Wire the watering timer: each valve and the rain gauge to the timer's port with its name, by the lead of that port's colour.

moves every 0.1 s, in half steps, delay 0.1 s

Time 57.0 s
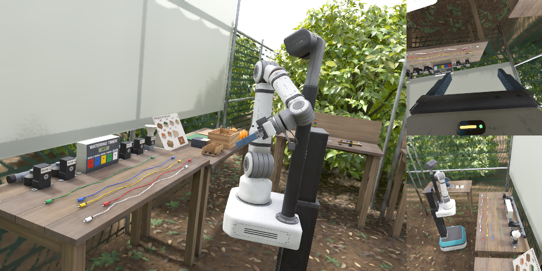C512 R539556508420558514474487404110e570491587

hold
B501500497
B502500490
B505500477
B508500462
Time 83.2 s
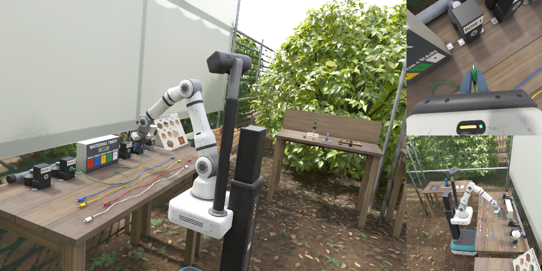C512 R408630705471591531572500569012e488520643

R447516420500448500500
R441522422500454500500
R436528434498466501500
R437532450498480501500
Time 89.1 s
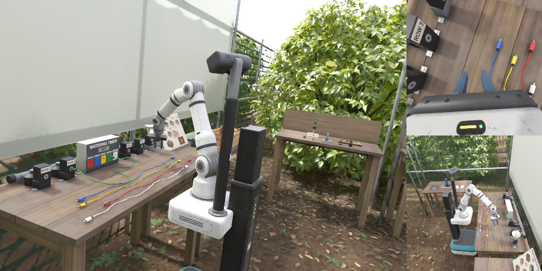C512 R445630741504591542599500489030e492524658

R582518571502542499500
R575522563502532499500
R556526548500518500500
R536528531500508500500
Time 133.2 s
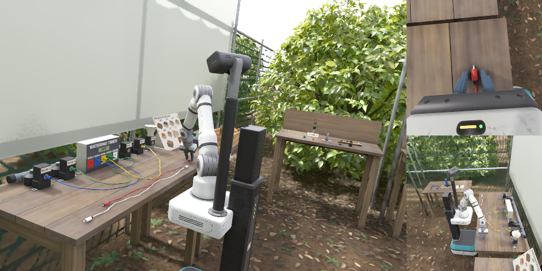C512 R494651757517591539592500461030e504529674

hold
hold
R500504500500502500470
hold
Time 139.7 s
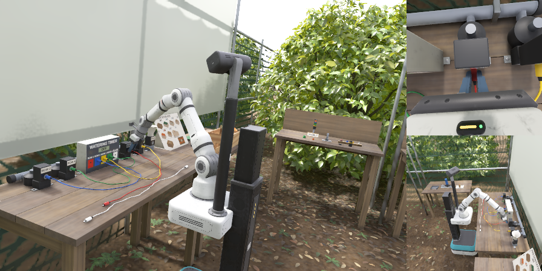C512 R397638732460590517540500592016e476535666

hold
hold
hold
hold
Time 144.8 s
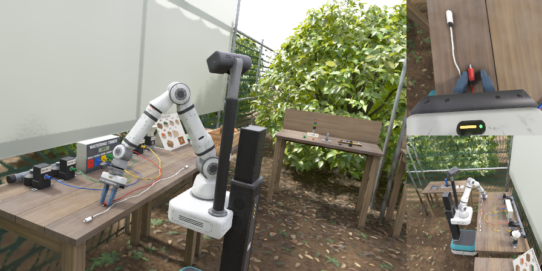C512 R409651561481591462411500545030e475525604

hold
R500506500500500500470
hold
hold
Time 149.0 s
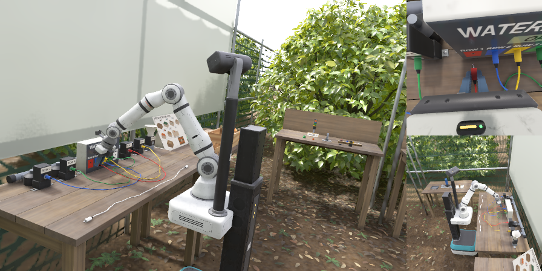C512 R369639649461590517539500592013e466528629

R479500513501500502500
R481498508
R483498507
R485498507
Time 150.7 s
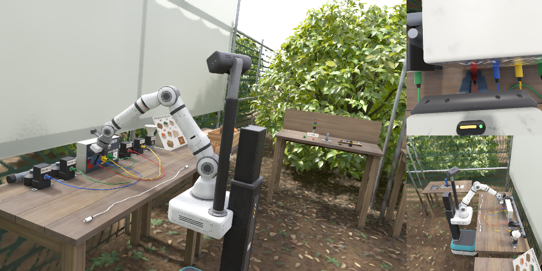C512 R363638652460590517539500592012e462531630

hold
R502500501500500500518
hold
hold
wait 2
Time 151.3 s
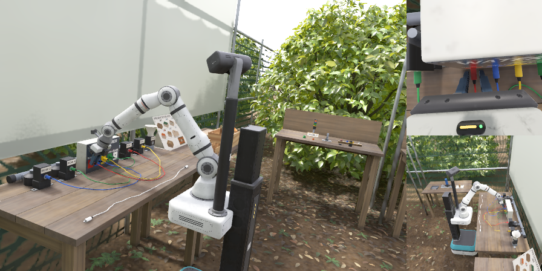C512 R363639653460590517539500592030e463531630

hold
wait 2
R504494499
R507486494
R516472478
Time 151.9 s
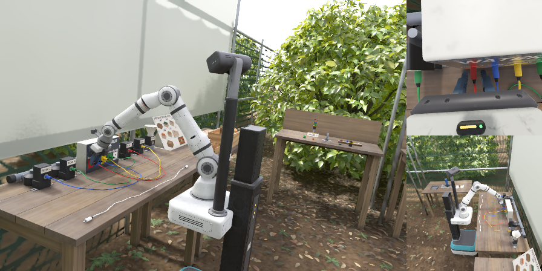C512 R364637652460590517539500592030e464530630

R527462456
R537462422500492500500
R542468396500482500500
R543480378499470498500
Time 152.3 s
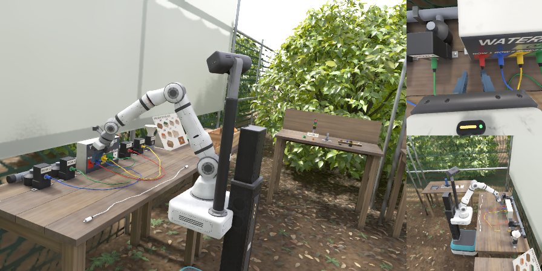C512 R371630638459590515534500594030e473524624

R540488375499462498500
R536492378499456498500
R535494381499452498500
R534498383500448500500
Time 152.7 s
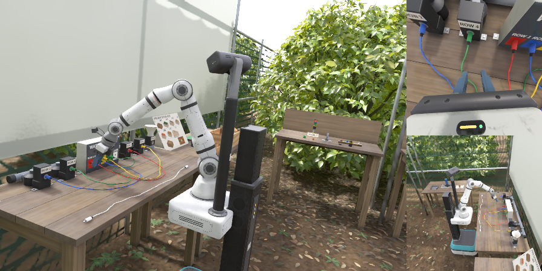C512 R379628613457590503505500600030e481520617

R534502385500446500500
R533500388498446499500
R532500390498446499500
R530502391499446498500
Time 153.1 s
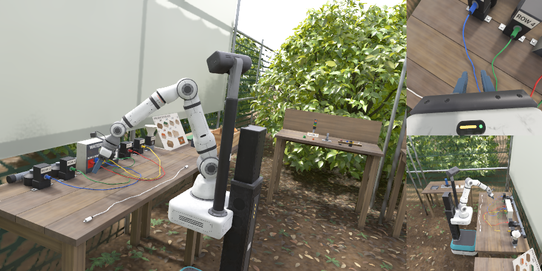C512 R386628590459590487469500595030e484519613

R532506390499446498500
R531506388499446498500
R531506388498448501500
R532508386498448501500
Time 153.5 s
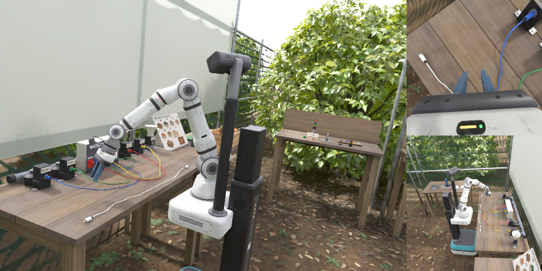C512 R393629568467591473436500577030e484520608

R534508383500450500500
R535510381499452498500
R535514379499456498500
R533518388498464501500
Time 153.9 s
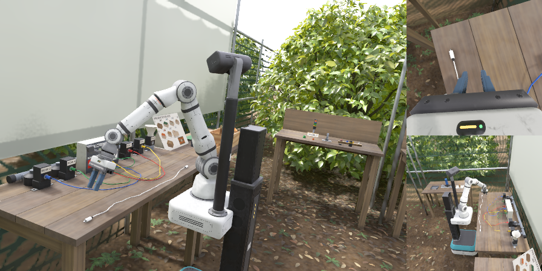C512 R400631544479591464414500551030e481523600

R528522400498474501500
R522526427498486501500
R513526452
R506520477
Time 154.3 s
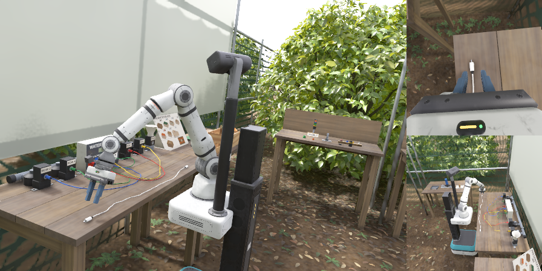C512 R405636527483591461408500540030e478526592

R502512491
hold
hold
hold
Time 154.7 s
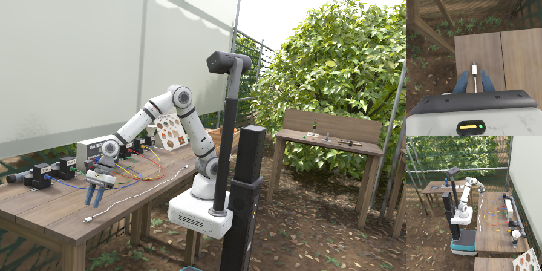C512 R406638526483590461409500540030e477527591

R498508499
R496522495
R497542489
R496556487500502500500
R497554489
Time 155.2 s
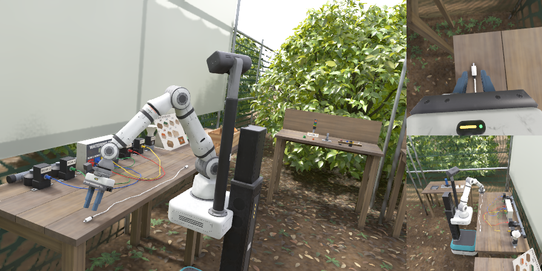C512 R405644525483591461409500541030e473530588

R498544494
R500526500
R500512500
R498504501
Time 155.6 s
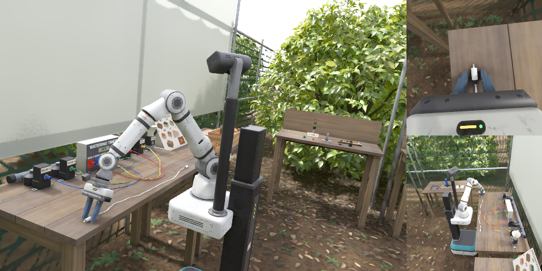C512 R405652524482590461409500541031e470533585

hold
hold
R498504501502500499469
hold
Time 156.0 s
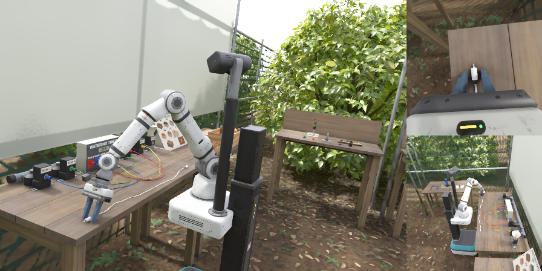C512 R405652524483591461409500541030e470533585

hold
hold
hold
hold
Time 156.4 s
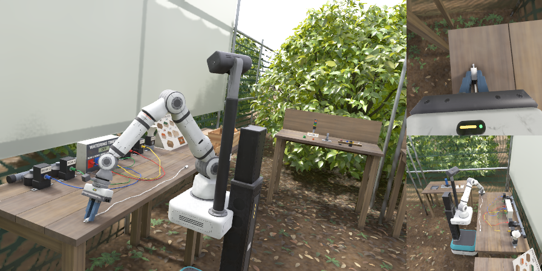C512 R405652524483591462409500541012e470533585

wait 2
R498498501
R499486504
R500460515
R502438533
R502434568500504500500
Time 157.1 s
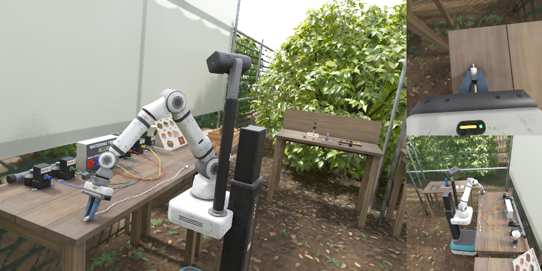C512 R405647526483591462409500541012e474530589

R503440601500508500500
R504452624500518500500
R505464628500526500500
R503476629500534500500
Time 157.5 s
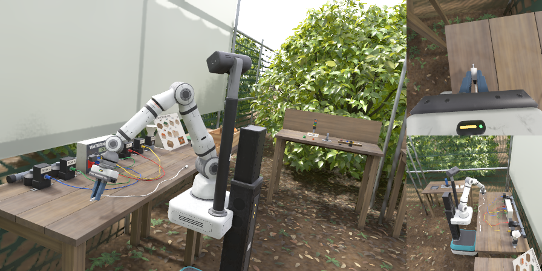C512 R405635547479590463413500549012e483521602

R502482631502536499500
R500486632502540499500
R499488628502542499500
R499492628500544500500
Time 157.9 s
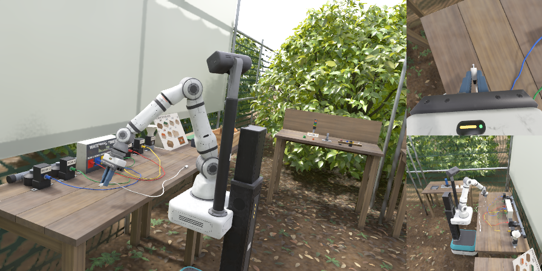C512 R405631573470590469429500570012e492517613

R498494626500546500500
R498496626502546499500
R500496625502548499500
R498498626502548499500
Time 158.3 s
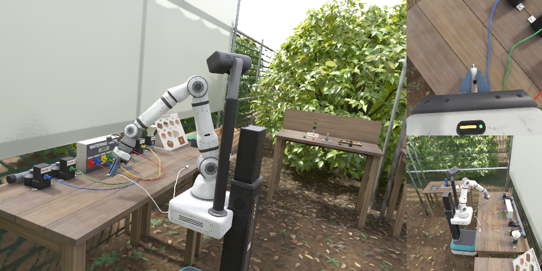C512 R404630599462590480454500589012e497515619

R498500626502548499500
R496500626502546499500
R496502626501546502500
R495504629501546502500
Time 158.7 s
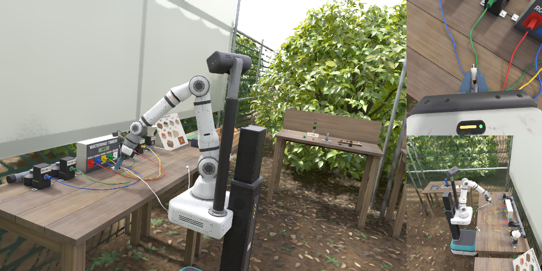C512 R404629624458591493485501599012e499514623

R495506629502546499500
R494506631502544499500
R492508634502542499500
R491510636502538499500
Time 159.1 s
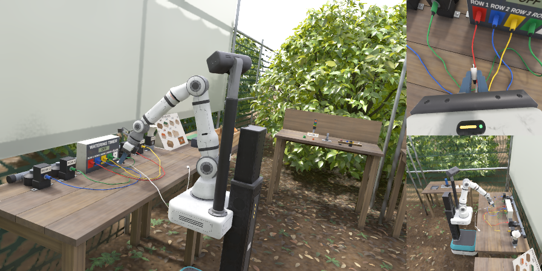C512 R403630650458590506515501599012e495516629

R488514635502534499500
R486518634501528502500
R480520629501520502500
R476522614502512499500
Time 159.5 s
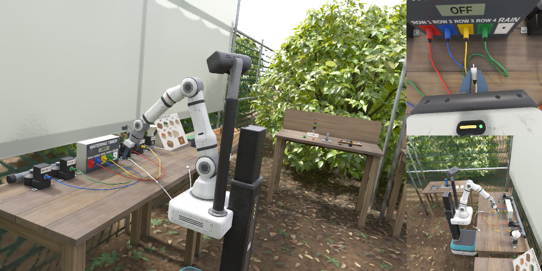C512 R400633677460590515536501593012e486520639

R473524592
R471520563
R472514540501500502500
R480508518
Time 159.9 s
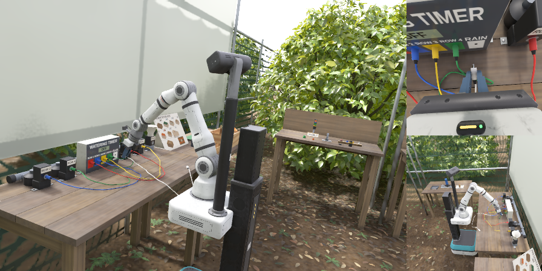C512 R394638694461591517540500592012e479525647

R490504507
hold
R498498501
R498498501
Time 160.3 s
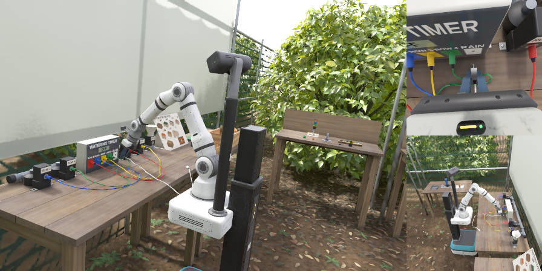C512 R393639696461590517540500592012e478526648

hold
hold
hold
hold
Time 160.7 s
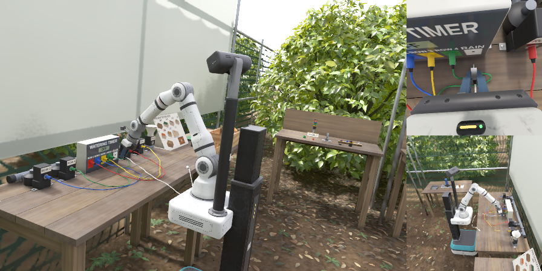C512 R392639696461590517540500592012e478526648

hold
hold
R490500507
R479500515
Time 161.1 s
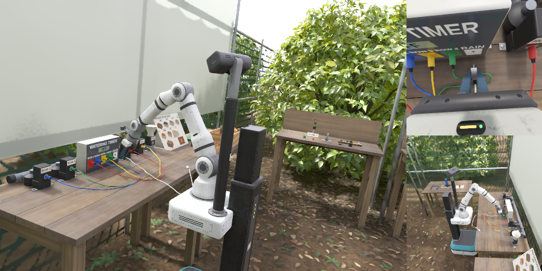C512 R392638696460590517540500592012e477526648

R474500518
R477500515
R482498510
R483498507
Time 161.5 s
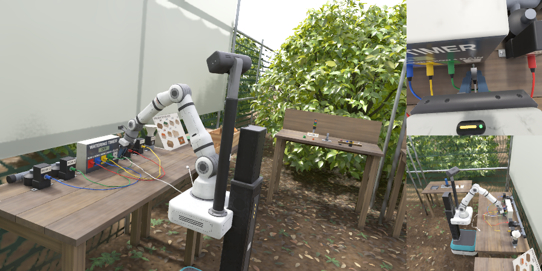C512 R387639699461590517540500592012e474529650

R485498507
R485498507
R486500510
R484500511
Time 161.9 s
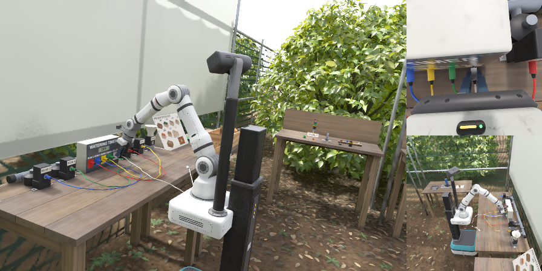C512 R384638700461591516539500592012e472530651

R481500512
R481500512
R481500512
hold
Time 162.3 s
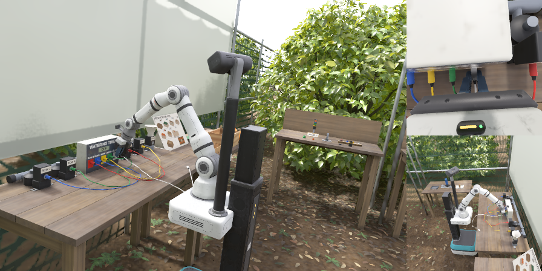C512 R384638700462591516540501592012e471531652

R481500512503500503500
hold
hold
R492502507
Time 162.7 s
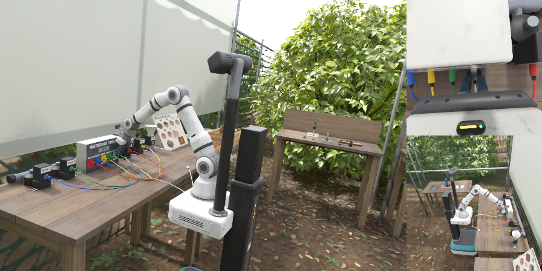C512 R384638700463591516540501592012e471531652

R501502504
R504502501
hold
hold
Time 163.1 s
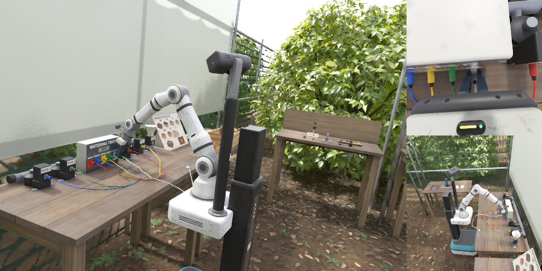C512 R384638700461590517539500592012e472530651

R504500501500500500518
hold
hold
hold
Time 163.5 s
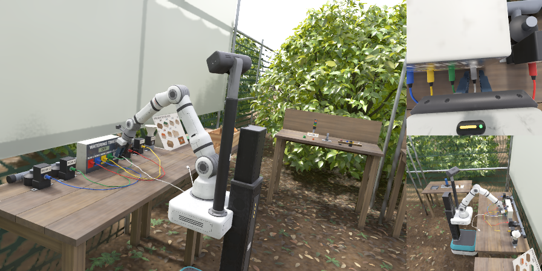C512 R384638701460590517539500592030e472530651

R500500500
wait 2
R502494499
R508488498
R526474496
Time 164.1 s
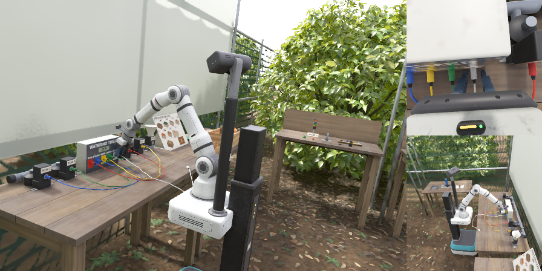C512 R384638700461590517539500592030e473529651

R549462496500502500500
R580458501500504500500
R606466506500504500500
R622478509501508502500
